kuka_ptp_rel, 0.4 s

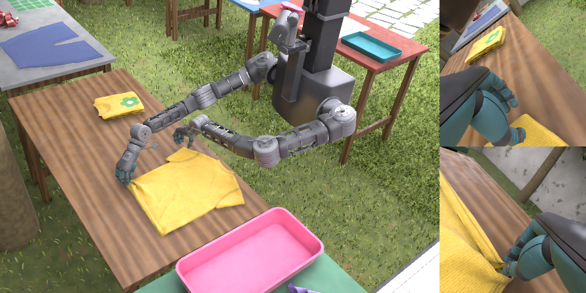R joints 62 17 -50 37 69 -42 -27, 784 -193 28, 14 8 -99, 86 48 16, 0, tips 15 37 125, 21 51 126, 4 51 127, -12 47 121. L joints 73 -8 -94 68 77 -42 -3, 449 -279 52, 1 -6 -100, -17 98 -6, 34, tips 15 -22 124, 21 -72 125, 4 -71 125, -13 -72 121. Torso joints 294. Base. Camera 1225 1095 1335, -45 -63 -63, -84 54 6

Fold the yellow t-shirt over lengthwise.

R: PTP_REL {A1 0.02, A2 0.02, A3 -0.01, A4 0.05, A5 -0.02, A6 -0.03, A7 0.05}
L: PTP_REL {A1 -2.17, A2 -1.95, A3 0.75, A4 -3.08, A5 -0.35, A6 -0.14, A7 -2.52}
L: GRIP(33.7)
